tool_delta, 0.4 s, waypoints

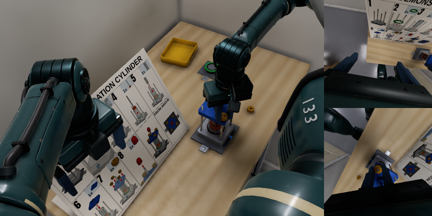R 126 646 517, 0 100 0, -98 0 -21, 22. L -150 479 281, 0 100 0, 64 0 77, 110. Base. Camera 794, -5 76 65, 100 6 0

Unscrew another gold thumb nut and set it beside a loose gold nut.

R498500500500498392478 L500501500 B500500500
